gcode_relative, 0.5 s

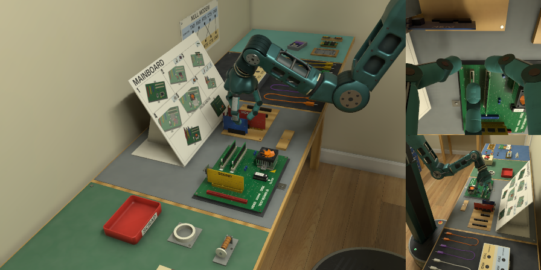R 489 141 101, 0 0 -100, -97 25 0, 33, tips 0 -25 153, 21 12 153, -21 12 153. Base. Camera -145 998 723, 57 -61 -54, -76 -65 -7

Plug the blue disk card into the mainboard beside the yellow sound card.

G91 G1 X18.0 Y-34.1 Z-15.3 A0.0 B0.0 C0.0 S33.0
